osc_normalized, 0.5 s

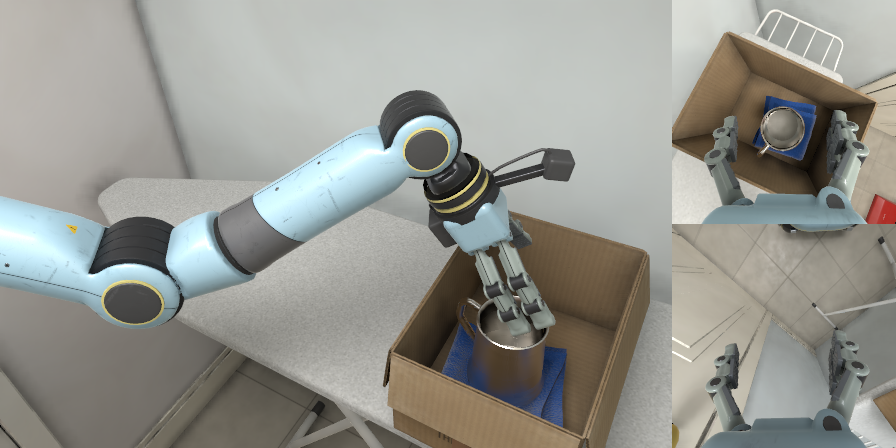R 516 -241 925, 0 0 -100, 0 100 0, 104. L 728 130 1081, 50 -20 -84, -37 -93 0, 104. Camera 463 -265 1568, 11 75 -65, 97 -21 -9

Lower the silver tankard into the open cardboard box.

[0.000, 0.000, 0.000, 0.000, 0.000, 0.000, -1.00, 0.000, 0.002, 0.147, 0.000, 0.000, 0.000, -0.99]
